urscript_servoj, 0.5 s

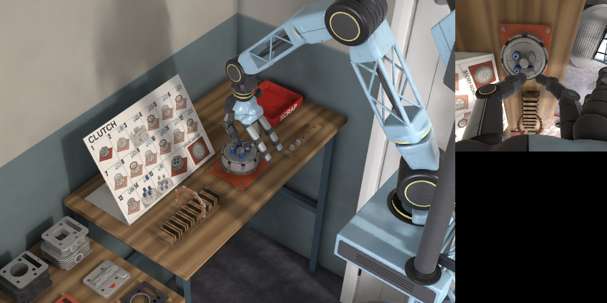R joints -23 24 -22 115 13 43 173, 632 50 133, 0 0 -100, -100 -1 0, 17, tips 0 -21 176, 30 125 157, 0 19 178, -30 125 157. Torso joints 487. Base. Camera -359 1367 1486, 48 -60 -65, -78 -63 1
servoj([-0.4074, 0.4194, -0.3875, 2.0084, 0.2262, 0.7534, 3.0117])
rq_move(227)
set_thumb([0.000, -0.021, 0.176])
set_index([0.030, 0.125, 0.157])
set_middle([0.000, 0.019, 0.178])
set_ring([-0.030, 0.125, 0.157])
set_torso([0.487])
set_base([0.000, 0.000, 0.0000])

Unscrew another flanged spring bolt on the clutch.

servoj([-0.4417, 0.4495, -0.4347, 2.0187, 0.2796, 0.7283, 2.9448])
rq_move(226)
set_thumb([0.000, -0.021, 0.175])
set_index([0.030, 0.125, 0.156])
set_middle([0.000, 0.020, 0.178])
set_ring([-0.030, 0.124, 0.157])
